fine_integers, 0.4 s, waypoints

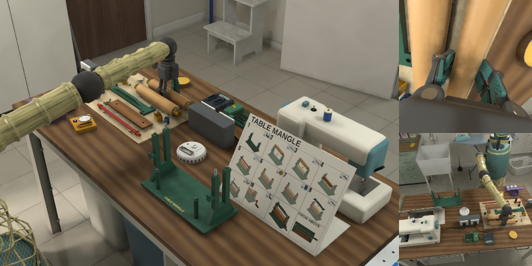R 964 169 36, 0 0 -100, 95 32 0, 57. Base. Camera 345 -1745 1204, 30 76 -57, 93 -38 -1
96390,16893,3625,18287,25523,-23,5703,0,0,0

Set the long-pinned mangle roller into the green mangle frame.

96413,16899,3649,18152,25618,-14,1701,0,0,8
